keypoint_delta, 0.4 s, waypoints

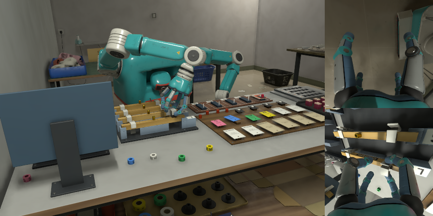R 13 335 948, -44 88 -15, 81 32 -48, 41, tips 0 -27 123, 27 0 123, 0 28 123, -27 0 123. L 346 696 1582, 0 100 0, -46 0 -89, 126, tips 0 73 123, 73 0 123, 0 -73 123, -73 0 123. Base. Camera 1241, -1 33 94, 100 4 0

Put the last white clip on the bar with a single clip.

R500509498514506492490495506t500500500i495500498m500494499r500500500 L500500500
